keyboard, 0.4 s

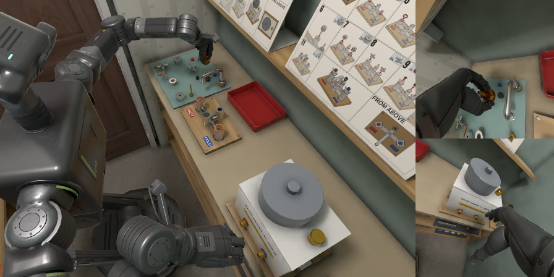R -4 598 114, 0 100 0, 99 0 17, 96, tips 15 -12 123, 21 106 124, 4 106 125, -13 107 122, -28 104 102. L -23 674 894, 1 100 0, -42 0 -91, 22, tips 15 -24 124, 25 -61 125, 7 -62 125, -10 -43 56, -22 -42 51. Base. Camera 834, -2 82 57, 100 2 0

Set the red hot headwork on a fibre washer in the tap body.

L> a6 r5 s42 q14 x15 middle -1 1 -1
